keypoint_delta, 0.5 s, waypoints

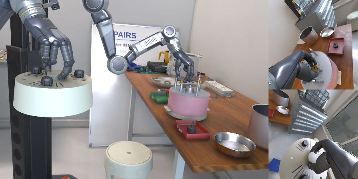R -189 154 631, 0 100 0, 89 0 -45, 32, tips 15 24 124, 24 69 125, 6 71 125, -10 43 56, -22 42 51. L 262 272 1199, 0 100 0, -83 0 56, 18, tips 15 -30 124, 24 -62 125, 6 -63 125, -10 -43 56, -22 -42 51. Base. Camera 460, 2 28 96, 100 -9 0

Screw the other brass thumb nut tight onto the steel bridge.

R500500500513499493486499507t503527491i498486496m500487496r500500500l501499501 L501494500489500467508500531t500501500i500498500m500498500r500501503l500501502 B500500500
